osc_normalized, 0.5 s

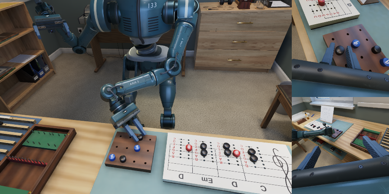R 294 -360 1099, 75 59 -31, 64 -76 10, 110. L 583 58 805, 48 65 -60, 81 -59 0, 30. Base. Camera 1001 184 1349, -76 -16 -63, -16 99 -6

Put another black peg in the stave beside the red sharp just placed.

[0.000, 0.000, 0.000, 0.000, 0.000, 0.000, -1.00, 0.000, 0.001, 0.004, 0.000, 0.000, 0.000, 1.00, 0.000, 0.000, 0.000]
